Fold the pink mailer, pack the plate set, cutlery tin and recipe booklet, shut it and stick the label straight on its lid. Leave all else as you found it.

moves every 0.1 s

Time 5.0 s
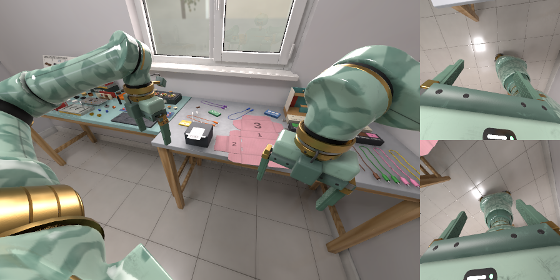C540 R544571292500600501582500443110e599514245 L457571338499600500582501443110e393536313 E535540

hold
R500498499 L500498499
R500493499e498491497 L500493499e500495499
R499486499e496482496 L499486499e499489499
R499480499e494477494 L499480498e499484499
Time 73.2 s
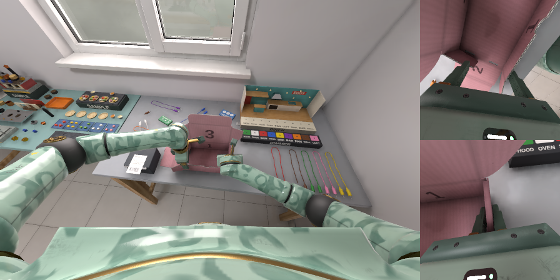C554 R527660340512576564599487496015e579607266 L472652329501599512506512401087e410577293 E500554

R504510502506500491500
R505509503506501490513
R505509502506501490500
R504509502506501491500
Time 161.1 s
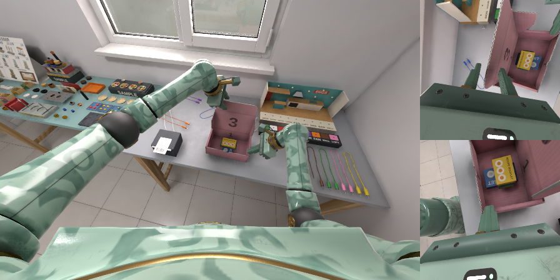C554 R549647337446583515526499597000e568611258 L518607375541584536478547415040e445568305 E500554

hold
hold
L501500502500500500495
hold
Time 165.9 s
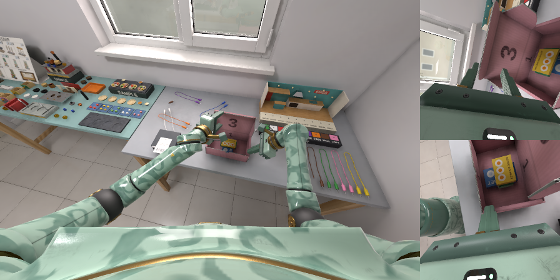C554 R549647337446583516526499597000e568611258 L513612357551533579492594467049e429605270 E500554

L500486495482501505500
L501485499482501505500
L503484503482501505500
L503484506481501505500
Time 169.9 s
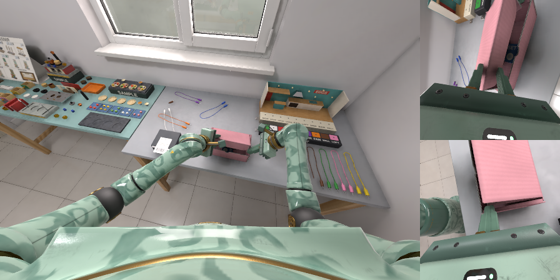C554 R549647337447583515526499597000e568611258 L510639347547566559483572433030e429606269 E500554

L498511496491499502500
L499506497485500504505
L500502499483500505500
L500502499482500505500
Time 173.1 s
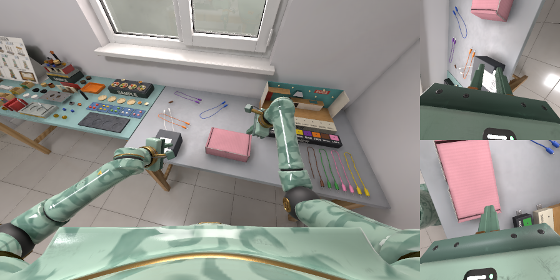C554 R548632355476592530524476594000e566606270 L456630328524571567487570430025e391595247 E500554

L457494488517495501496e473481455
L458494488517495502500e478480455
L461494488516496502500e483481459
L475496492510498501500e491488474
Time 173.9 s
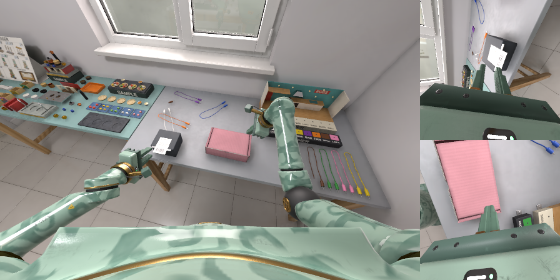C554 R548632355476592530524476594000e566606270 L439627323518553583488585448021e380586226 E500554

hold
L500499499
L499499498
hold
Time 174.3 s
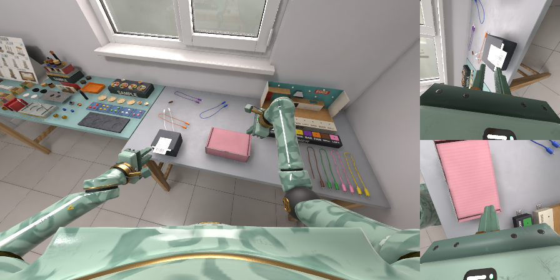C554 R548632355476592530524476594000e566606270 L439627323518553583489585448021e380585226 E500554

hold
hold
L500510503508500498500
L500521505515500497500
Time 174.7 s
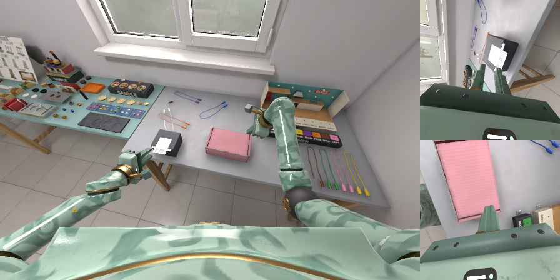C554 R548632355476592530524476594000e566606270 L439628323519549585490587452021e381587224 E500554

L500527504518500496500
L499526504518500496500
L500526505517500497500
L501526506515500497500
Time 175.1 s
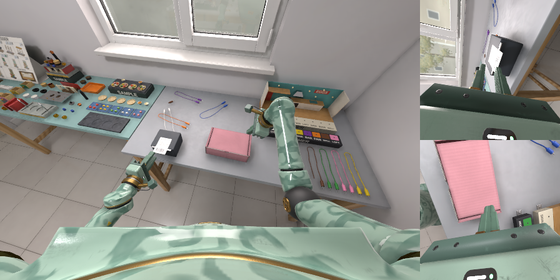C554 R548632355476592530524476594000e566606270 L439640326522523595495597478021e406603209 E500554

L503522509510500498500
L505515514507499498500e549516514
R500500500 L505507520e520509521
L504503521e506506520
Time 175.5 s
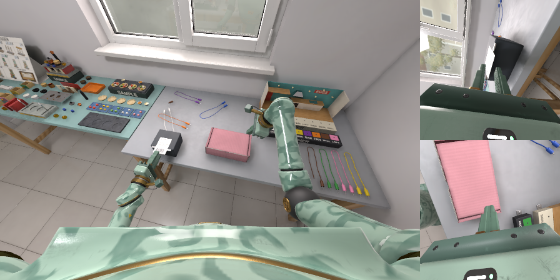C554 R548632355476592530524476594000e566606270 L440646333522514597497599487021e430612212 E500554

L504500514e499503513
Le498501505
hold
hold
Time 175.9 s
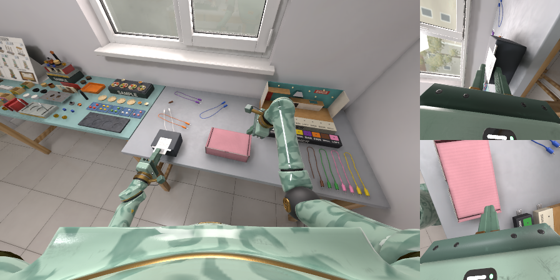C554 R548632355476592530524476594000e566606270 L441646336521514597497599486021e430613215 E500554

hold
L500500500500500500478
hold
hold
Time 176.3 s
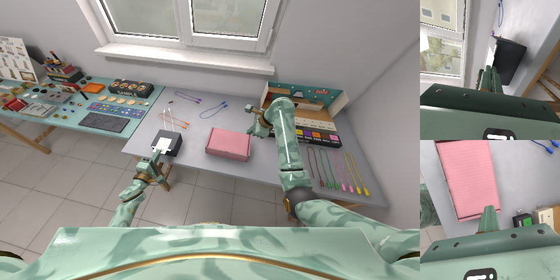C554 R548632355476592530524476594000e566606270 L441646336522514597497599487000e430613215 E500554

hold
hold
hold
L500500499
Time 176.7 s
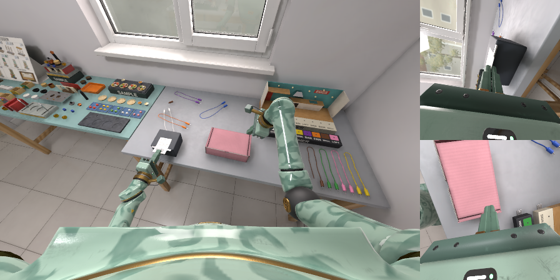C554 R548632355476592530524476594000e566606270 L441646336522513597497599487000e430613215 E500554

L499496498
L499491497
L499485495498500500500
L499481494497501500500
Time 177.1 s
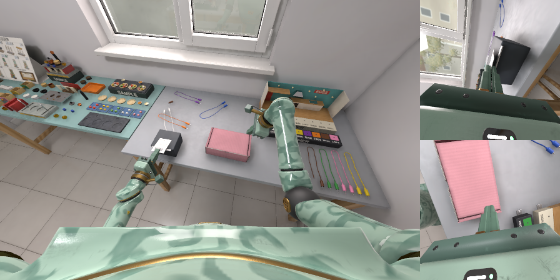C554 R548632355476592530524476594000e566606270 L441641334522516596497599485000e425612214 E500554

L498479493496501501500
L498479493496500501500
L500486495497500501500
L501494498
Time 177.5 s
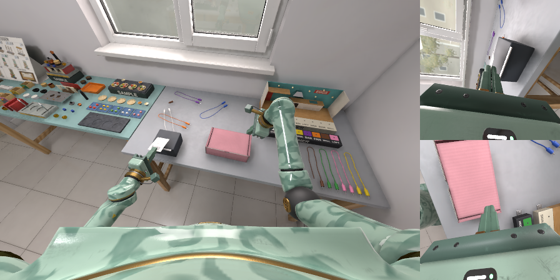C554 R548632355476592530524476594000e566606270 L440634332522520595495598480000e407605213 E500554

hold
hold
hold
Le491496504
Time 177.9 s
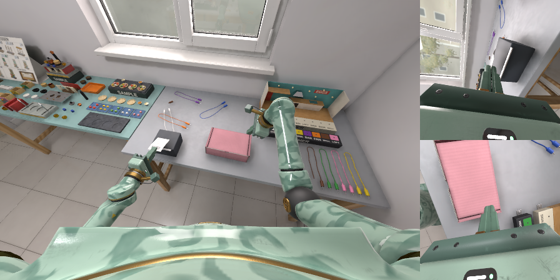C554 R548632355476592530524476594000e566606270 L440634332522520596495598480000e407605213 E500554

Le483493507
L499500500499500500500e479491510
Le477489513
L500499500e474486517
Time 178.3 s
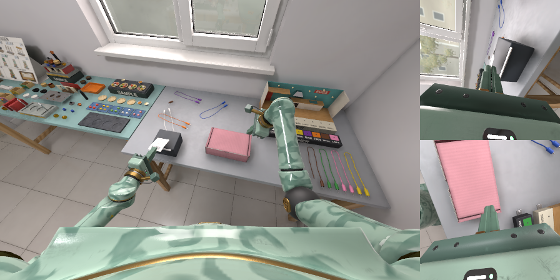C554 R548632355476592530524476594000e566606270 L440634332522521595495598480000e399602218 E500554

Le473484521
L511500501e483491522
L532501505e505507521
L550501508500501500500e524520520
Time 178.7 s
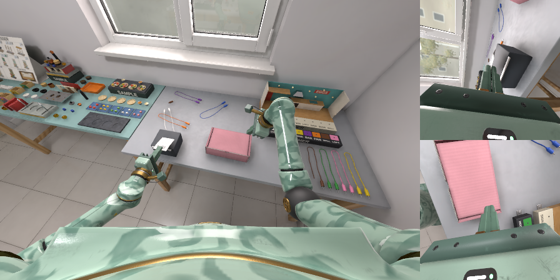C554 R548632355476592530524476594000e566606270 L449634333522521595496598480000e394599226 E500554

L557501510e534523519
L557501509e538522518
L557501509e540520518
L557501509
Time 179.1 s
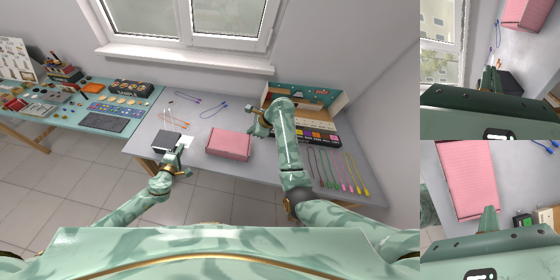C554 R548632355476592530524476594000e566606270 L473635338522520595495598480000e409609234 E500554

L556501509500501500500
L556501509
L556501509
L556501509499501500500
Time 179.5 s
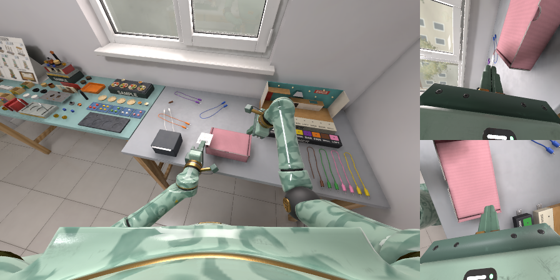C554 R548632355476592530524476594000e566606270 L496636342523520595495598480000e429614241 E500554

L556502508
L557501508e546498519
L556501509500501500500e546494521
L546501507e536492520
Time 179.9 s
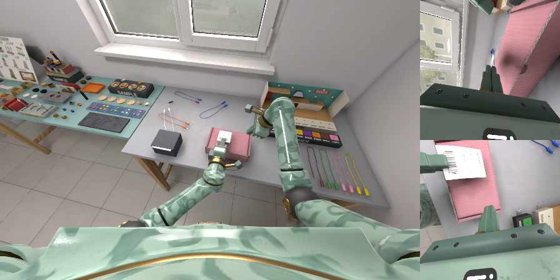C554 R548632355476592530524476594000e566606270 L520636346524520595495598480000e449613249 E500554

L524500503
L506500500
hold
hold
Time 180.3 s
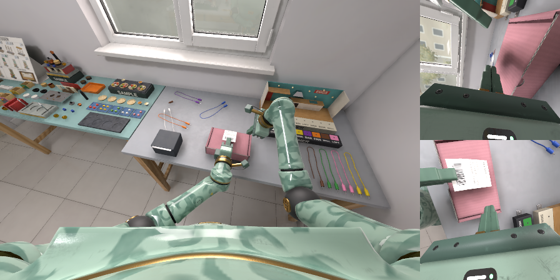C554 R548632355476592530524476594000e566606270 L523637346524520595495598480000e454612252 E500554

hold
R484507504 L499509499
R469515508 L498518499
R461518510500501500500 L499521499500501500500
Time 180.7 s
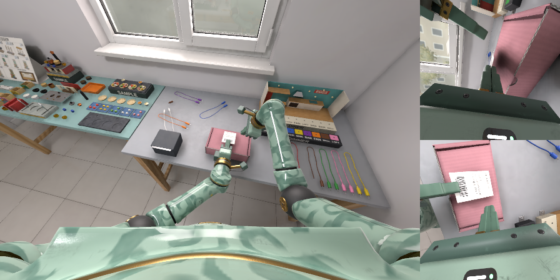C554 R542635357476592530524476594000e563605271 L523640346524521595495598480000e454612252 E500554

R463518511 L499519499
R468518509 L500512499
R474518507 L500505499
R485518504
